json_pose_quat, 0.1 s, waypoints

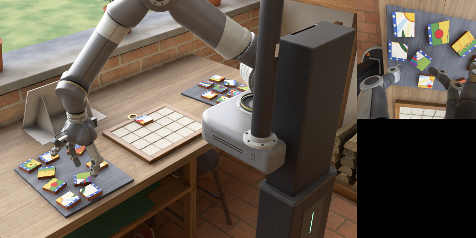R 426 416 73, 0 -1 -100, 99 12 0, 60, tips 0 -43 176, 30 125 157, 0 41 178, -30 125 157. Base. Camera -649 971 906, 65 -58 -49, -67 -74 -2
{"arm": {"position": [0.426, 0.416, 0.073], "rotation": [0.001, 0.663, 0.748, -0.004], "gripper": 0.060, "thumb": [0.000, -0.043, 0.176], "index": [0.030, 0.125, 0.157], "middle": [0.000, 0.041, 0.178], "ring": [-0.030, 0.125, 0.157]}, "base": [0.000, 0.000, 0.000]}

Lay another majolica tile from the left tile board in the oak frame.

{"arm": {"position": [0.407, 0.446, 0.073], "rotation": [-0.001, 0.661, 0.750, -0.003]}}
